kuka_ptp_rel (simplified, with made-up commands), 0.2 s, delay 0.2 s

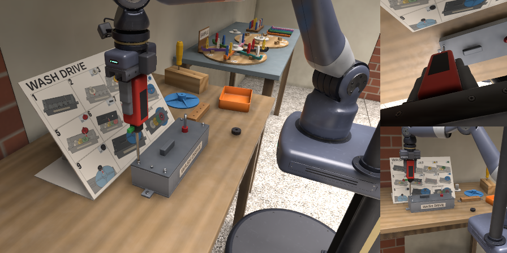R joints -45 46 48 0 85 45, 467 411 227, 1 1 -100, 0 -100 -1, 42. Torso joints 496. Base. Camera 154 855 493, 33 -79 -51, -91 -41 4

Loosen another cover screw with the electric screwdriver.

PTP_REL {A1 -0.01, A2 -0.18, A3 -0.37, A4 0.00, A5 0.54, A6 0.01}
GRIP(32.1)
